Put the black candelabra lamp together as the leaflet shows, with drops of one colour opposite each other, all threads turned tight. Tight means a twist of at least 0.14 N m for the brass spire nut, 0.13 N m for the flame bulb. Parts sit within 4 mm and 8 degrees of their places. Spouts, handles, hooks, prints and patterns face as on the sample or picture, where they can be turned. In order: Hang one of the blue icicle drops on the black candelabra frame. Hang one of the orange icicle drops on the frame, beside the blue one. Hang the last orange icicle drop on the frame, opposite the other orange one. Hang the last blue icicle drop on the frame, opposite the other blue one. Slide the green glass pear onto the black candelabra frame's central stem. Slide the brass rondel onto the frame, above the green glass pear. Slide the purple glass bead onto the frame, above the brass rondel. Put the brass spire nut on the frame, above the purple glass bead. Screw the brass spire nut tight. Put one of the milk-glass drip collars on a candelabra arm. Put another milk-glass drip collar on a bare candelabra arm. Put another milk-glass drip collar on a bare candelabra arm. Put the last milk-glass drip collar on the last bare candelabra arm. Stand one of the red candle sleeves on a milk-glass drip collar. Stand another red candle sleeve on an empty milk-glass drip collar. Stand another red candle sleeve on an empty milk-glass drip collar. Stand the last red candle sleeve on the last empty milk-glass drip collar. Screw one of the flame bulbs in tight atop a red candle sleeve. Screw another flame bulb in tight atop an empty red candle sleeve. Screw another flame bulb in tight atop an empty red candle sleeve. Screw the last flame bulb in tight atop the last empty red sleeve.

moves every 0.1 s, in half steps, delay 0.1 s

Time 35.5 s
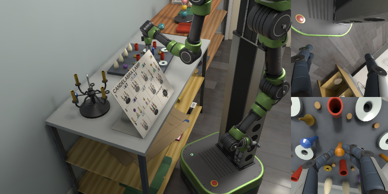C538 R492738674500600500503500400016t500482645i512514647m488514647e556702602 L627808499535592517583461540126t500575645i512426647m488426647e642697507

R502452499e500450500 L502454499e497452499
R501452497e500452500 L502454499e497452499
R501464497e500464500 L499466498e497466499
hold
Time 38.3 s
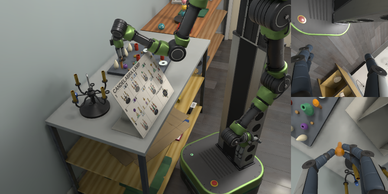C538 R450702599500600501540501408016t500482645i512514647m488514647e532688589 L627799499535592517583461539126t500575645i512426647m488426647e641688507

R433482374498482501500
R432482372498480501500
R433482374498480501500
R433482374499482503500
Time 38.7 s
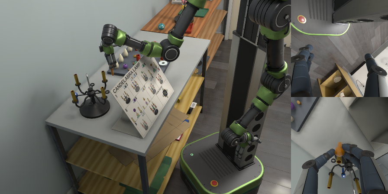C538 R439700580500600501548501412016t500482645i512514647m488514647e522682581 L627799499535592517583461539126t500575645i512426647m488426647e641688507

R433482374499482503500
R432482372501482502500
R432482372500480500500
R433486374498480501500
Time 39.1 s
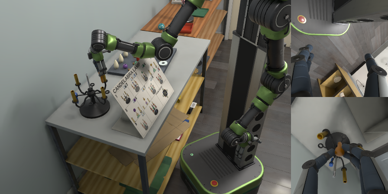C538 R426697557500600502559501419016t500482645i512514647m488514647e511673571 L627799499535592517583461539126t500575645i512426647m488426647e642688507

R439510383498482501500
R446536395499484503500
R464560426
R480568459
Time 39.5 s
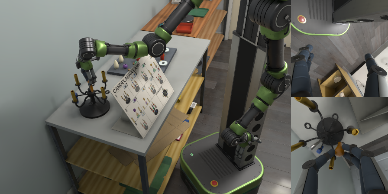C538 R416697539500600502566501425016t500482645i512514647m488514647e502661561 L627799499535592517583461539126t500575645i512426647m488426647e642688507

R494554485498498501500
hold
hold
hold
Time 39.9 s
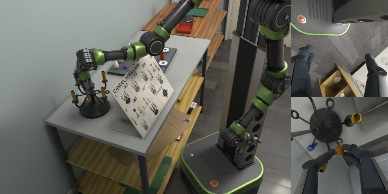C538 R413708531500600502569501427016t500482645i512514647m488514647e501658558 L627799499535592517583461539126t500575645i512426647m488426647e642688507

hold
hold
hold
R501498502
R502498504
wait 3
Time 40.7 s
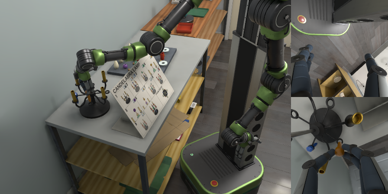C538 R412708531500600501569501427016t500482645i512514647m488514647e501659558 L627799499535592517583461539126t500575645i512426647m488426647e642688507

R503506501
R500512500
R500518500
R500518500
R503520501
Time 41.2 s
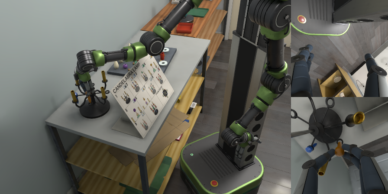C538 R412710531500600501569501428016t500482645i512514647m488514647e501659558 L627799499535592517583461539126t500575645i512426647m488426647e642688507

R503524501
R503536501
R503546501
R503554501
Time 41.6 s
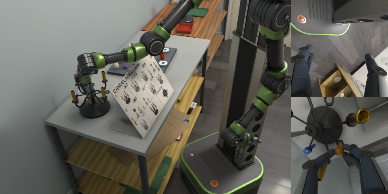C538 R412714531500600501569501428016t500482645i512514647m488514647e501659558 L627799499535592517583461539126t500575645i512426647m488426647e642688507

R503552501
R502542499
R502530499
R503516501
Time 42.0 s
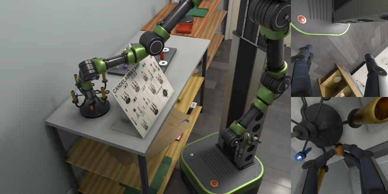C538 R412723531500600502569501427016t500482645i512514647m488514647e501658558 L627799499535592517583461539126t500575645i512426647m488426647e642688507

hold
hold
hold
hold
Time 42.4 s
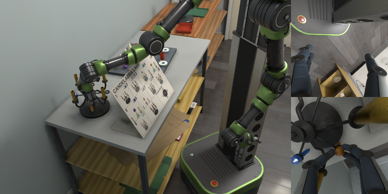C538 R412725531500600501569501427017t500481645i512515647m488515647e501658558 L627799499535592517583461539126t500575645i512426647m488426647e642688507

Rt500504499i500496499m500496499
Rt500501500i500499500m500499500
Rt500498500i500502500m500502500
Rt500497500i500503500m500503500
Rt500496500i500504500m500504500
Rt500494500i500509500m500509500
Rt500496500i500507500m500507500
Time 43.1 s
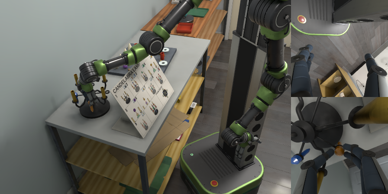C538 R412725531500600501569501427024t500477645i512518647m488518647e501658558 L627799499535592517583461539126t500575645i512426647m488426647e642688507

Rt500498500
hold
hold
R501482502
R503454501
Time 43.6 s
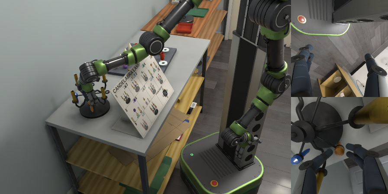C538 R412725531500600501569501427033t500474645i512524647m488524647e501658558 L627799499535592517583461539126t500575645i512426647m488426647e642688507

R506422508
R515396520
R530390539502496499500
R546398561500488500500
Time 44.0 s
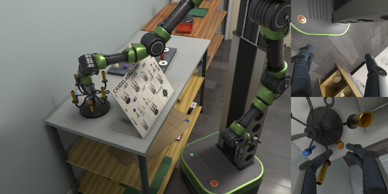C538 R413713533499600501569501428033t500474645i512524647m488524647e502660559 L627799499535592517583461539126t500575645i512426647m488426647e642688507

R561424581499480498500
R572452597499476498500
R578476606499474498500
R581494611502474499500
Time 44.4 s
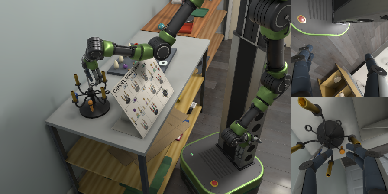C538 R423701546499600501576501435033t500474645i512524647m488524647e510671567 L627799499535592517583461539126t500575645i512426647m488426647e642688507

R581504611502474499500
R581510611500476500500
R581510611499476498500
R581510611499476498500
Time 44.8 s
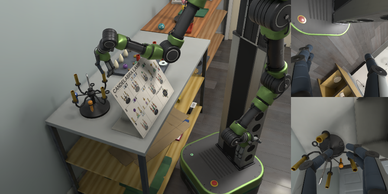C538 R436701564499600501585501447033t500474645i512524647m488524647e523682578 L627799499535592517583461539126t500575645i512426647m488426647e642688507

R581510611499476498500
R581512611500476500500
R573516599500478500500
R560524579500482500500
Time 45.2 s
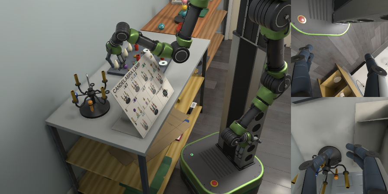C538 R449703583500600500591500459033t500474645i512524647m488524647e537689587 L627799499535592517583461539126t500575645i512426647m488426647e642688507

R539526551500488500500
R523518527
hold
hold
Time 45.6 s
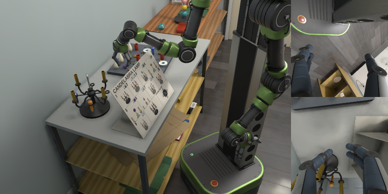C538 R455707592499600500594500466033t500474645i512524647m488524647e547692591 L627799499535592517583461540126t500575645i512426647m488426647e641688507

hold
hold
B499500495
B495498482
B490495464
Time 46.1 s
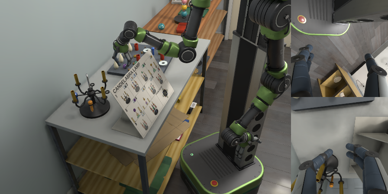C538 R456707592500600500594500465033t500474645i512524647m488524647e548692592 L627799499535592517583461539126t500575645i512426647m488426647e641688507

B486494449
B484493442
B484493442
B487494450
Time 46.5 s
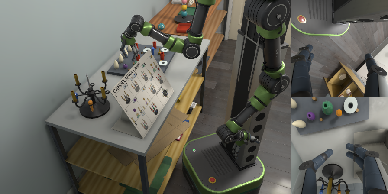C538 R467707617500600500588500453033t500474645i512524647m488524647e558692604 L623799501537592512588461527126t500575645i512426647m488426647e639688507

B491496464
B496498482
hold
hold
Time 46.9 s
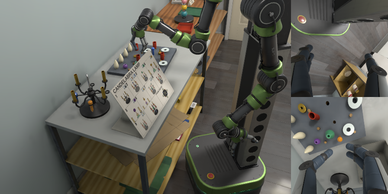C538 R479707637499600499582500443033t500474645i512524647m488524647e568692613 L621799504538592507590461517126t500575645i512426647m488426647e637688507

hold
hold
hold
hold
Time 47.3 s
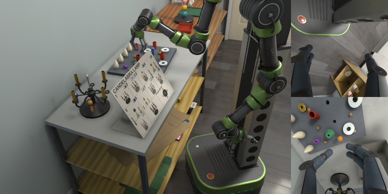C538 R478707636500600500582500443033t500474645i512524647m488524647e567692612 L620799503539592508590461517126t500575645i512426647m488426647e637688507

hold
hold
R502526499t500498500i500502499m500502499
R500554497t500494500i500506499m500506499
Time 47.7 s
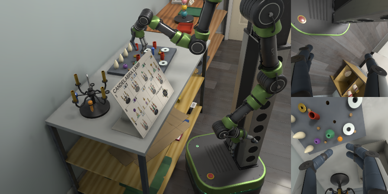C538 R478707636500600500582500443033t500474645i512524647m488524647e567692612 L621799503538592507590461517126t500575645i512426647m488426647e637688507

R500588497i500506500m500506500
R499602498
R500600497
R500582497
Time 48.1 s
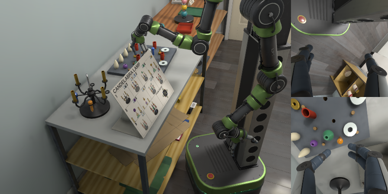C538 R477717636500600500582500443043t500469645i512529646m488529646e572693612 L621799503538592507590461517126t500575645i512426647m488426647e637688507

R500552497
R502524499
hold
hold
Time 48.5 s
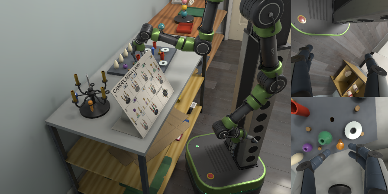C538 R477730635500600500582500443045t500468645i512530647m488530647e575693611 L621799503538592507590461517126t500575645i512426647m488426647e637688507

hold
R501520502500498500500t500504500i500496500m500496500
R501538502t500505500i500495500m500495500
R501546502t500505500i500495500m500495500
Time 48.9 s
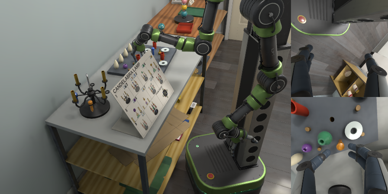C538 R477730635500600500582500443044t500469645i512530647m488530647e575693611 L621799503538592507590461517126t500575645i512426647m488426647e637688507

R503536500t500505500i500495500m500495500
R503522500t500505500i500495500m500495500
Rt500505500i500495500m500495500
Rt500505500i500495500m500495500
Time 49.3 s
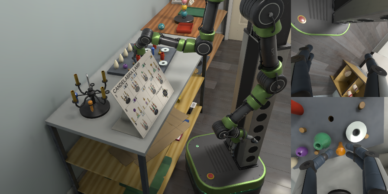C538 R477737636500600500583500444029t500476645i512522647m488523647e576693611 L621799503538592507590461517126t500575645i512426647m488426647e637688507

Rt500505500i500495500m500495500
Rt500505500i500495500m500495500
Rt500505500i500495500m500495500
Rt500500501i500495500m500495500
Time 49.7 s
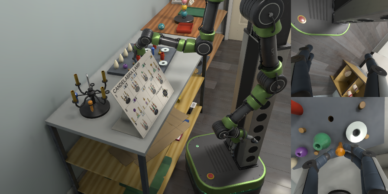C538 R477738636500600500583500444019t500481645i512518647m488518647e576693611 L621799503538592507590461517126t500575645i512426647m488426647e637688507

Rt500502499i500498499m500498499
Rt500507497i500496498m500496498
Rt500511495i500494497m500494497
hold
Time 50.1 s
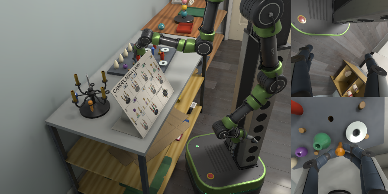C538 R477738636500600500583500444017t500482645i512516647m488516647e576693611 L621799503538592507590461517126t500575645i512426647m488426647e637688507

Ri500493498m500493498
R502492499
R502482499t500508497
R500468500i500492497m500492497
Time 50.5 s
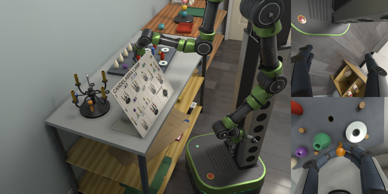C538 R477737636500600500583500444016t500484644i512516647m488517647e576693611 L621799503538592507590461517126t500575645i512426647m488426647e637688507

R500456500
R500434500
R500406497
R486390485502498499500
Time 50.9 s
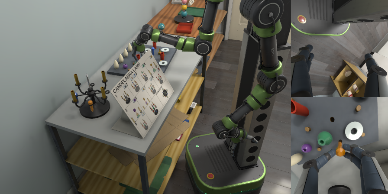C538 R477729636500600500583500444016t500483645i512516646m488516646e575693611 L621799503538592507590461517126t500575645i512426647m488426647e637688507

R461392467502492499500
R437412445500486500500
R415440427500482500500
R402462416499478498500
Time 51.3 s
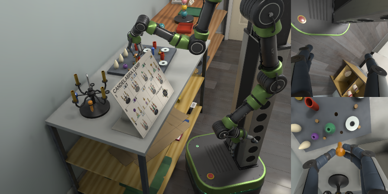C538 R470713630500600501585501448016t500483645i512516646m488516646e566692612 L621799503538592507590461517126t500575645i512426647m488426647e637688507

R396474411500478500500
R395478410500478500500
R396480408498478501500
R396478408498478501500
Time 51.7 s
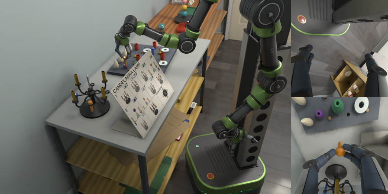C538 R453708615501600501591500459016t500483645i512516646m488516646e550687609 L621799503539592507590461517126t500575645i512426647m488426647e637688507

R397478410498478501500
R396478411500478503500
R396478411500476503500
R396478408500476503500
